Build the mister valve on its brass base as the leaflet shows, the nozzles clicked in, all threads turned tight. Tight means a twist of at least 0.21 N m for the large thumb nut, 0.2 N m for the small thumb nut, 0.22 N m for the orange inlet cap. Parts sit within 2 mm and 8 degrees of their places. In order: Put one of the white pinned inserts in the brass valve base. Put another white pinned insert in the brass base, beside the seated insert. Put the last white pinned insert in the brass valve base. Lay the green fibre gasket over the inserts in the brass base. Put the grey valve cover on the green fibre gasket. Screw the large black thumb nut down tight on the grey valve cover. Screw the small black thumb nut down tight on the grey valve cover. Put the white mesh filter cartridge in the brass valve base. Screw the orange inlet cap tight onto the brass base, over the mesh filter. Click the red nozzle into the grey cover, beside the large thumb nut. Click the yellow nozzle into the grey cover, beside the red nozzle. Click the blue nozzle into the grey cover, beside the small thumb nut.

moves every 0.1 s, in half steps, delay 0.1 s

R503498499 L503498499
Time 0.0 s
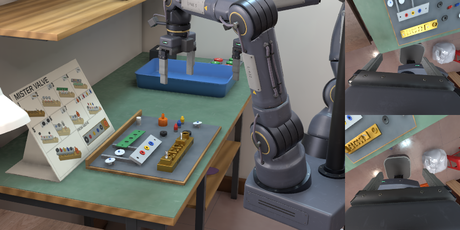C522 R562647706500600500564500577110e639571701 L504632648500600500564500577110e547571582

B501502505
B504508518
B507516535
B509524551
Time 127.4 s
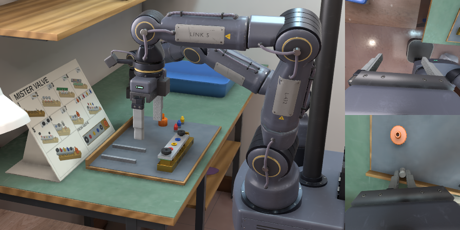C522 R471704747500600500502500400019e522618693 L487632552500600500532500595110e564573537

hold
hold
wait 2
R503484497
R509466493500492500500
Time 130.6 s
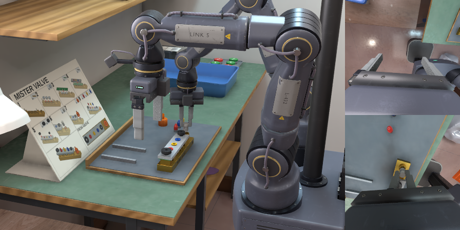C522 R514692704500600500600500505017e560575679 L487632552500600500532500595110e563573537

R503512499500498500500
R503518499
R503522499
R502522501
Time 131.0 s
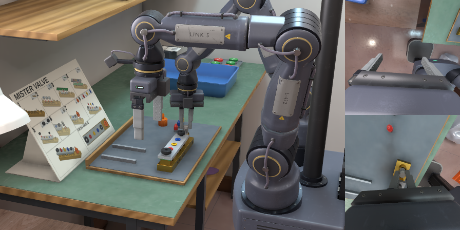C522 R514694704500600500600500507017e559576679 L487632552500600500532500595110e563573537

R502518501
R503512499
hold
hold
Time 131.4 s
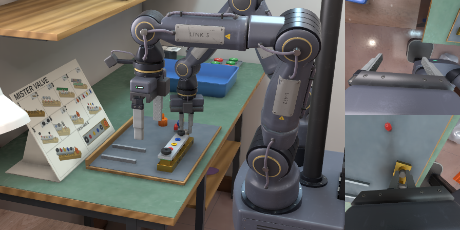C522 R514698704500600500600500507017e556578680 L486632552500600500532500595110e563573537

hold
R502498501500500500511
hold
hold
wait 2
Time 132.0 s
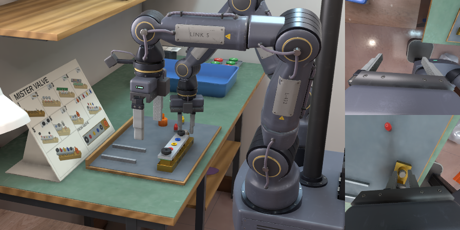C522 R514698704500600500600500507028e556578680 L487632552500600500532500595110e563573537

hold
R499484502500498500500
R496468509500490500518
R484464539499462502500
R473472571500430500500
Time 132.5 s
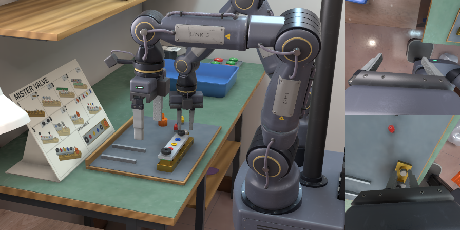C522 R512693707499600500598501518031e559577682 L487632552500600500532500595110e563573537

R461482599500408500500
R455490613500394500500
R454498615500392500500
R455502613502396501500
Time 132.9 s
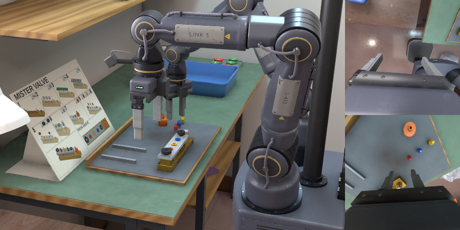C522 R504691725500600499571500571046e556581692 L486632552500600500532500595110e563573537

R461506599502414501500
R467508584502432501500
R476508557499456502500
R486508533499476502500
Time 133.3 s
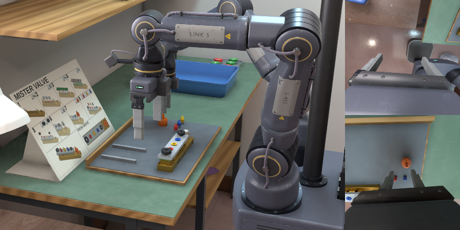C522 R495692745500600500522500598046e551592705 L487632552500600500532500595110e564573537

R496504516
R500502504502498501500
hold
hold
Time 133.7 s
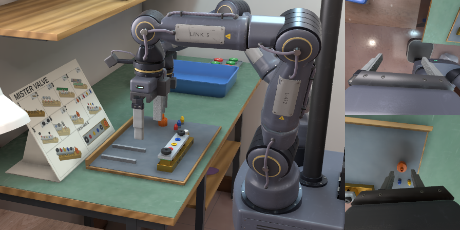C522 R494694748500600500515500599046e549596709 L487632552500600500532500595110e564573537

hold
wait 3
R501506498
R499514497
R499528497
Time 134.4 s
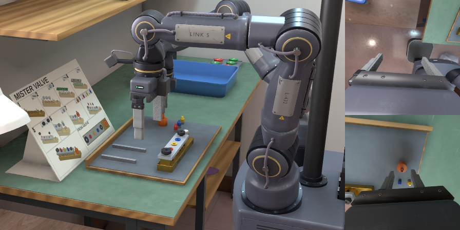C522 R494695748500600500515500599046e549596708 L487632552500600500532500595110e564573537

R501536498
R501540498
R503538499
R503524499
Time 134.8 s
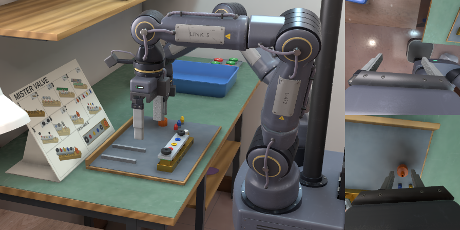C522 R494702747500600500515500599046e547599710 L487632552500600500532500595110e563573537

R503510499
hold
R500498500500500500482
hold
hold
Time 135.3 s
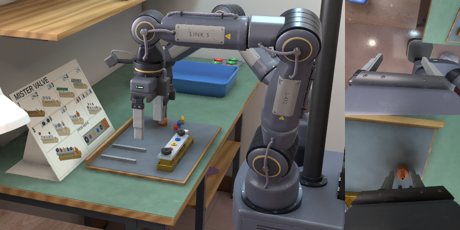C522 R494704747500600500515500599046e546600710 L487632552500600500532500595110e564573537

hold
hold
hold
hold
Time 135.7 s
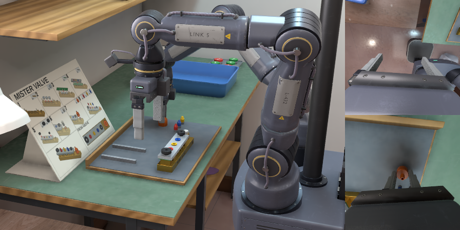C522 R494704747500600500515500599033e546600710 L487632552500600500532500595110e564573537

hold
R503482499500498500500
R504468495500492500500
R509450484500466500500
R514448471500440500500
R518450462500416500500
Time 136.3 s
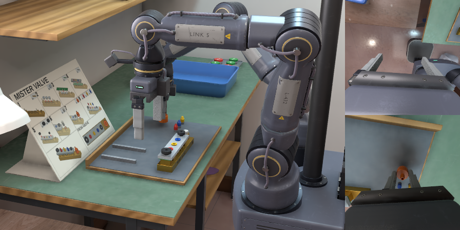C522 R494699746500600500506500600033e548597709 L487632552500600500532500595110e564573537

R520462456500404500500
R521472455500398500500
R521478455500398500500
R522482453500398500500
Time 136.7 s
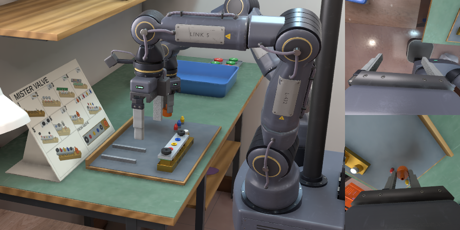C522 R498691738500600500444500583033e557590708 L487632552500600500532500595110e563573537

R522486453500398500500
R522488453500398500500e528482494
R522490453500398500500
R521492450500396500500
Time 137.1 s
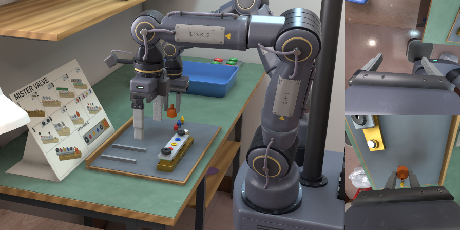C522 R502688729500600500404500527033e564586708 L487632552500600500532500595110e563573537

R523494449498396499500
R523496449498398499500
R524498452500398500500
R523500451500400500500
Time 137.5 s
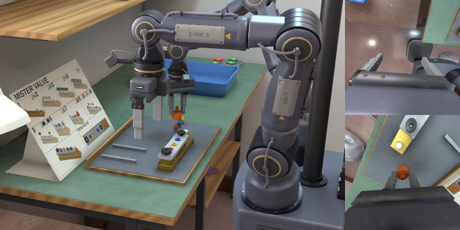C522 R507687719500600500411500455033e570583708 L487632552500600500532500595110e563573537

R523502449500404500500
R522502453500416500500
R521504461500434500500
R515506469498456499500
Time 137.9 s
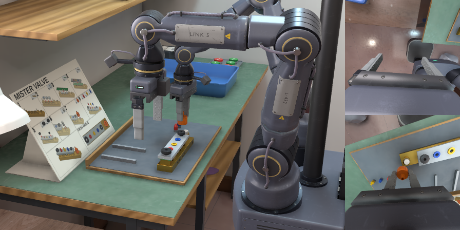C522 R511687709500600501457501409033e574582708 L487632552500600500532500595110e563573537

R512506477498474499500
R507504488500488500500
R505502493
hold
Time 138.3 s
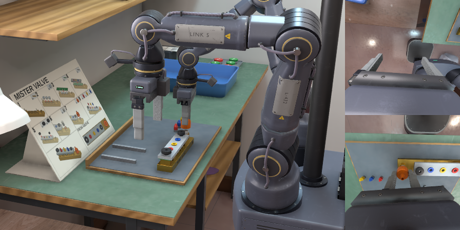C522 R514689704500600500480500402033e575582708 L487632552500600500532500595110e563573537

hold
hold
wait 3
R500504500499498502500
R500510500
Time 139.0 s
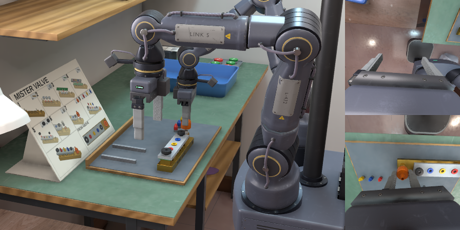C522 R514689704500600500480500402033e575582708 L487632552500600500532500595110e563573537

R502514501
R502514501
R503516499
R503520499
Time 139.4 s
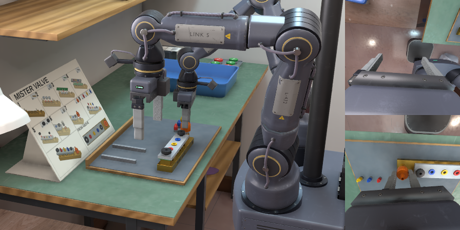C522 R514692704500600500480500402033e574583709 L487632552500600500532500595110e563573537

R503520499
R502516501
R502510501
hold
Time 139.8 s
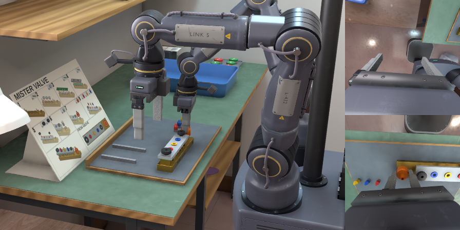C522 R514696704500600500480500402033e571584710 L487632552500600500532500595110e563573537

hold
R501502498500550500500
R501502498500600500500
R501502498500628500500
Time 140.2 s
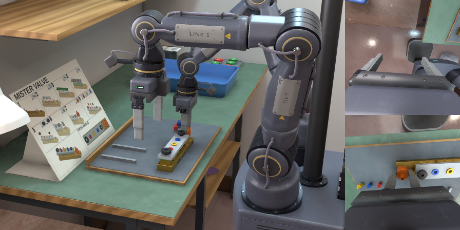C522 R514696704500600500461500408033e571584709 L487632552500600500532500595110e563573537

R501502498500630500500
R501502498500628500500
R500502500499630502500
R500502500499630502500
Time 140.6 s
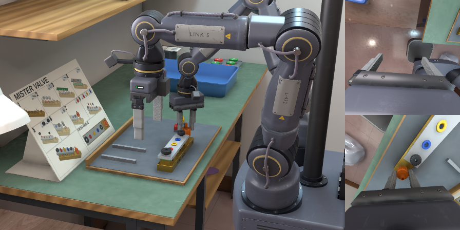C522 R514696704500600500404500473033e569582705 L487632552500600500532500595110e563573537

R500502500498628499500
R500500500498628499500
R500500500500628500500e481490466
R500500500500630500500
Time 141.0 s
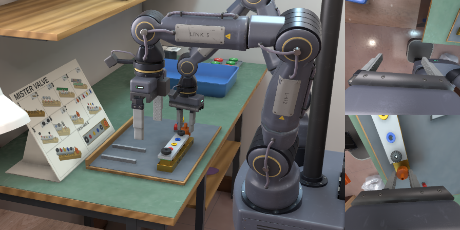C522 R513696704500600500419500559033e567580700 L487632552500600500532500595110e563573537

R500500500500628500500
R500500500500628500500
R500500500500628500500
R500500500500628500500
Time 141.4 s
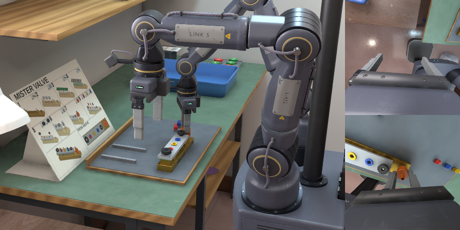C522 R513696704500600500496500600033e564578693 L487632552500600500532500595110e563573537

R502500501499628502500
R502500501499628502500
R502500501500626500500
R502500501498628499500
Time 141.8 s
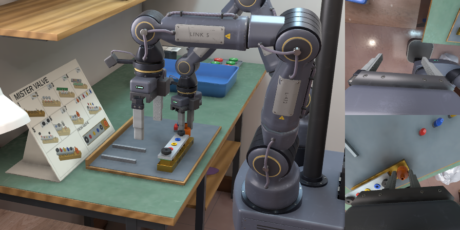C522 R513696704500600500575500566033e561577686 L486632552500600500532500595110e563573537

R502500501499628502500
R502500501500626500500e473504450
R502500501500628500500
R502500501500626500500
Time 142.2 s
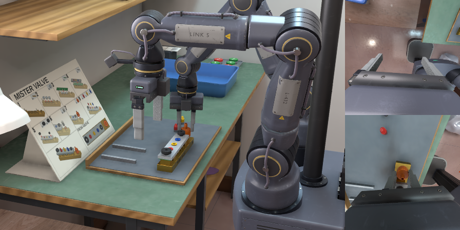C522 R514696704500600499598500481033e556577678 L487632552500600500532500595110e563573537

R503500499500626500500
R503500499500626500500
R503500499500628500500
R503500499500626500500
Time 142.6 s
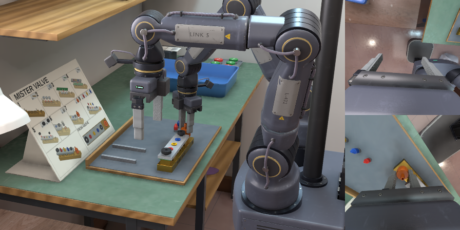C522 R514696704499600500547500412033e551579667 L486632552500600500532500595110e563573537

R503500499500626500500
R503500499500626500500
R503500499498620499500
R502500501498576499500
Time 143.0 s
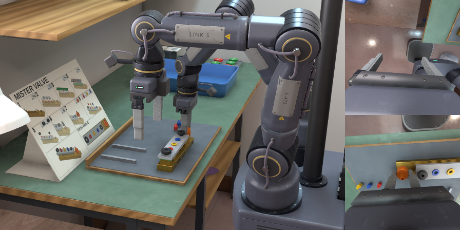C522 R514696704499600500461500408033e544584656 L486632552500600500532500595110e563573537

R502500501500532500500
hold
hold
hold
hold
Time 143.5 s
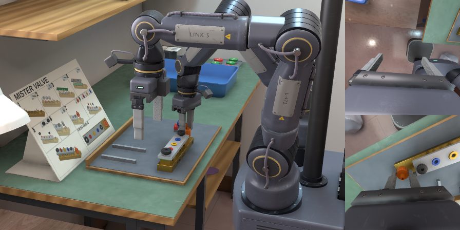C522 R514696704499600500441499420033e542587651 L487632552500600500532500595110e563573537

hold
R502502501
hold
hold
R502502501500500500510
R502502501500500500509
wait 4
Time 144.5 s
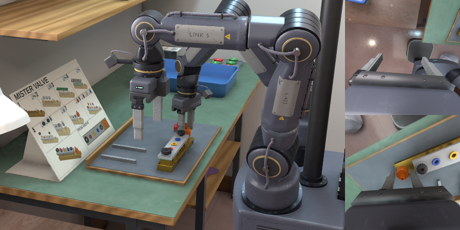C522 R514697704499600500441500420042e542587652 L486632552500600500532500595110e563573537

R504498502500494500500
R502498501500482500500
R502498501500454500500
R502498501500416500500
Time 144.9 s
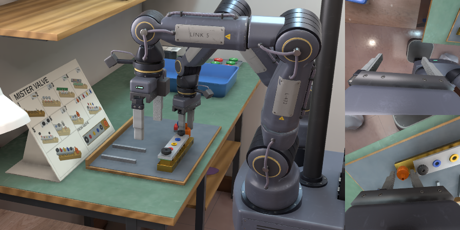C522 R514697704500600500448500415042e542586652 L486632552500600500532500595110e563573537

R504498502500388500500
R503498503500376500500
R501498503500376500500
R500498500499378502500
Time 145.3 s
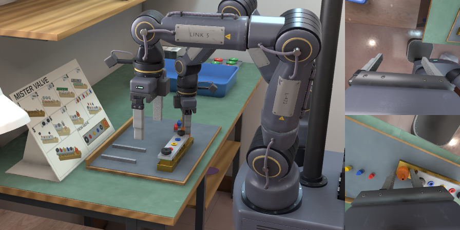C522 R514696704500600500522500402042e547581661 L487632552500600500532500595110e563573537

R502498501499376502500
R502498501500376500500
R500498500500378500500
R500498500500378500500
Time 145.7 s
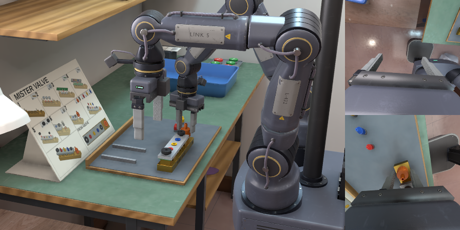C522 R514696704500600500589500455042e553578672 L487632552500600500532500595110e563573537

R502500501500378500500
R500500500500376500500
R500498500499376502500
R501498498499378502500
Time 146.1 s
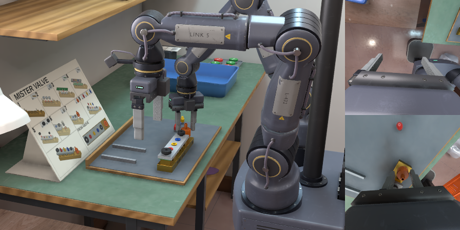C522 R513696704500600500592500540042e558577682 L487632552500600500532500595110e563573537

R503500499500378500500
R503500499502376501500
R501498498502376501500
R501498498500376500500
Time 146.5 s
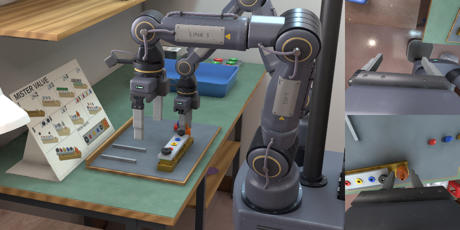C522 R513696704499600500530500595042e562578690 L486632552500600500532500595110e563573537

R503498499500374500500
R503500499500376500500
R503500497500378500500
R503500499500376500500
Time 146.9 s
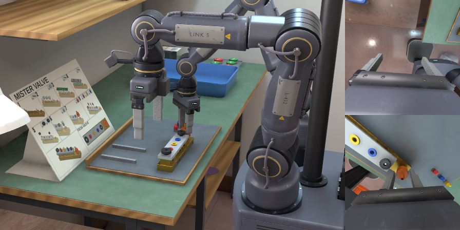C522 R513696704500600500446500584042e565579696 L487632552500600500532500595110e563573537

R503498499499374502500
R503498499499378502500
R504498500502376501500e509506519
R504500500502376501500
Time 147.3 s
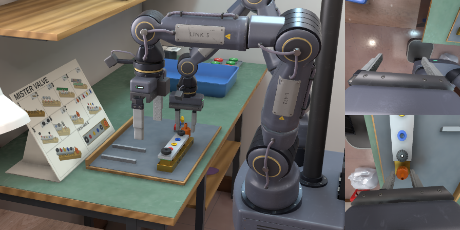C522 R513696704500600499401500513042e568581702 L487632552500600500532500595110e563573537

R503500499500376500500
R502500501500374500500
R502498501500376500500
R502498501499374502500
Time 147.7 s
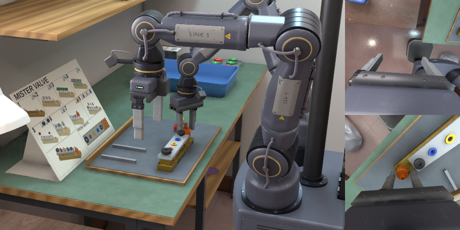C522 R514696704500600500427500432042e569583706 L487632552500600500532500595110e563573537

R502498501499398502486
R502500501500438500500
R502500501502472501500
hold
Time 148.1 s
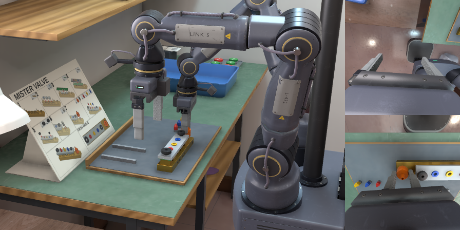C522 R514696704500600500479500402033e571584710 L487632552500600500532500595110e563573537

R502500501500526500500
R502500501500574500500
R502500501500610500500
R502500501500626500500
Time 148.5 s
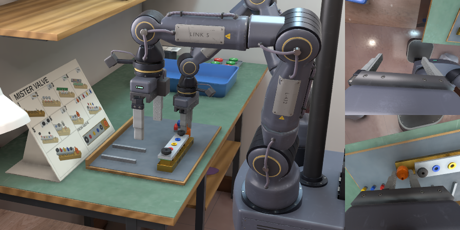C522 R514696704499600500441499419033e571583708 L486632552500600500532500595110e563573537

R500500500500630500500
R500500500500628500500
R500500500500628500500
R500500500500626500500e484488470
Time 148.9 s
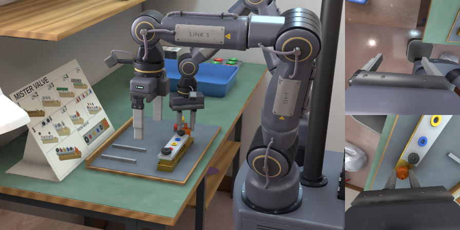C522 R514696704499600500400499496033e568581703 L487632552500600500532500595110e563573537

R500500500500628500500
R500500500498630499500
R500500500498628499500
R499500502500626500500
